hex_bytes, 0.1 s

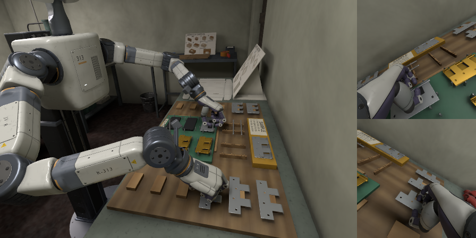R 52 433 405, 3 97 24, 98 1 -17, 13, tips 18 28 106, 18 67 107, 6 44 64, -10 41 57, -22 41 52. L 123 420 736, 0 97 -25, -95 7 30, 3, tips 18 -34 107, 18 -61 108, 6 -43 74, -10 -41 65, -22 -40 58. Base. Camera 1296, -3 45 89, 100 6 0

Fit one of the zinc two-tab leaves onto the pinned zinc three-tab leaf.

83A7FE7877F57FF7FDFFF8008008008008008008008008008008008008008008007F57F07A9800800800F63800800800800800800800800800800800800800800800800800800
